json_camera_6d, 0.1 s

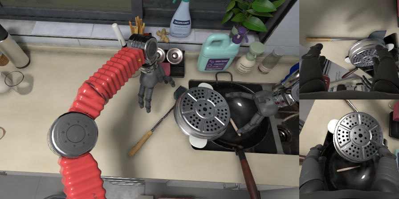R 342 52 797, -63 34 70, -17 -94 30, 126, tips 18 -74 147, 18 74 147, -18 74 147, -18 -74 147. L 32 -18 796, 22 60 77, 67 -67 33, 126, tips 18 74 147, 18 -74 147, -18 -74 147, -18 74 147. Camera 1661, 2 -45 -89
{"right": {"position": [0.342, 0.052, 0.797], "rotation": [-0.760, -0.069, -0.646, -0.173, -0.937, 0.304], "gripper": 0.126, "thumb": [0.018, -0.074, 0.147], "index": [0.018, 0.074, 0.147], "middle": [-0.018, 0.074, 0.147], "ring": [-0.018, -0.074, 0.147]}, "left": {"position": [0.032, -0.018, 0.796], "rotation": [-0.711, -0.437, 0.552, 0.667, -0.668, 0.330], "gripper": 0.126, "thumb": [0.018, 0.074, 0.147], "index": [0.018, -0.074, 0.147], "middle": [-0.018, -0.074, 0.147], "ring": [-0.018, 0.074, 0.147]}}

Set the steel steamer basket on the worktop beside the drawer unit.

{"right": {"position": [0.357, 0.063, 0.815], "rotation": [-0.728, -0.279, -0.626, 0.035, -0.927, 0.373], "gripper": 0.126, "thumb": [0.018, -0.074, 0.147], "index": [0.018, 0.074, 0.147], "middle": [-0.018, 0.074, 0.147], "ring": [-0.018, -0.074, 0.147]}, "left": {"position": [0.066, -0.022, 0.823], "rotation": [-0.788, -0.308, 0.534, 0.549, -0.744, 0.380], "gripper": 0.126, "thumb": [0.018, 0.074, 0.147], "index": [0.018, -0.074, 0.147], "middle": [-0.018, -0.074, 0.147], "ring": [-0.018, 0.074, 0.147]}}
